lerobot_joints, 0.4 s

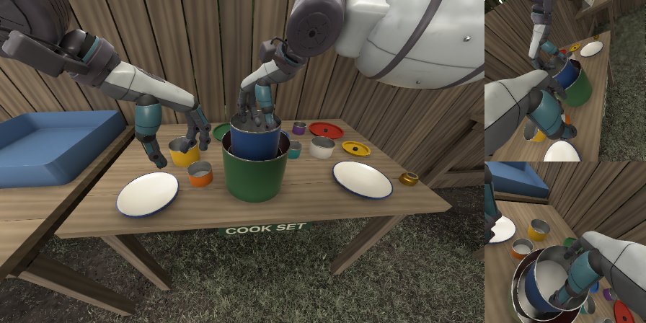R joints -35 131 90 118 82 -69 43, 694 -74 229, 1 -2 -100, 86 51 -1, 73, tips 26 -4 154, 30 111 155, 6 68 154. L joints 133 60 -70 133 94 -73 27, 554 104 239, 1 0 -100, -64 77 0, 54, tips 22 -12 154, 30 -104 154, 6 -69 154. Torso joints 278. Base. Head -4 39. Camera 264 -5 438, 77 -5 -63, -7 -100 0
{"right_j1.pos": -35.4, "right_j2.pos": 131.3, "right_j3.pos": 90.0, "right_j4.pos": 118.3, "right_j5.pos": 82.0, "right_j6.pos": -69.3, "right_j7.pos": 42.9, "right_grip.pos": 61, "right_thumb_x.pos": 26.1, "right_thumb_y.pos": -4.3, "right_thumb_z.pos": 153.6, "right_index_x.pos": 29.9, "right_index_y.pos": 110.5, "right_index_z.pos": 155.1, "right_middle_x.pos": 5.6, "right_middle_y.pos": 68.1, "right_middle_z.pos": 154.3, "left_j1.pos": 132.9, "left_j2.pos": 59.7, "left_j3.pos": -70.1, "left_j4.pos": 133.2, "left_j5.pos": 93.6, "left_j6.pos": -72.9, "left_j7.pos": 27.0, "left_grip.pos": 45, "left_thumb_x.pos": 21.6, "left_thumb_y.pos": -12.1, "left_thumb_z.pos": 153.6, "left_index_x.pos": 29.9, "left_index_y.pos": -104.0, "left_index_z.pos": 154.5, "left_middle_x.pos": 6.1, "left_middle_y.pos": -68.8, "left_middle_z.pos": 154.4, "t1.pos": 278.3, "forward.pos": 0.0, "left.pos": 0.0, "turn_left.pos": 0.0, "pan.pos": -3.8, "tilt.pos": 39.2}

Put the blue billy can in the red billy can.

{"right_j1.pos": -42.3, "right_j2.pos": 130.1, "right_j3.pos": 85.9, "right_j4.pos": 121.7, "right_j5.pos": 71.8, "right_j6.pos": -64.0, "right_j7.pos": 47.0, "right_grip.pos": 91, "right_thumb_x.pos": 25.1, "right_thumb_y.pos": -29.3, "right_thumb_z.pos": 144.9, "right_index_x.pos": 31.3, "right_index_y.pos": 131.3, "right_index_z.pos": 150.6, "right_middle_x.pos": 5.5, "right_middle_y.pos": 68.8, "right_middle_z.pos": 154.1, "left_j1.pos": 132.5, "left_j2.pos": 59.7, "left_j3.pos": -69.9, "left_j4.pos": 133.3, "left_j5.pos": 93.5, "left_j6.pos": -73.0, "left_j7.pos": 27.0, "left_grip.pos": 46, "left_thumb_x.pos": 21.7, "left_thumb_y.pos": -11.7, "left_thumb_z.pos": 153.6, "left_index_x.pos": 29.2, "left_index_y.pos": -104.1, "left_index_z.pos": 154.8, "left_middle_x.pos": 6.0, "left_middle_y.pos": -69.3, "left_middle_z.pos": 154.6, "t1.pos": 279.0, "forward.pos": 0.0, "left.pos": -0.1, "turn_left.pos": 0.0, "pan.pos": -3.8, "tilt.pos": 39.2}
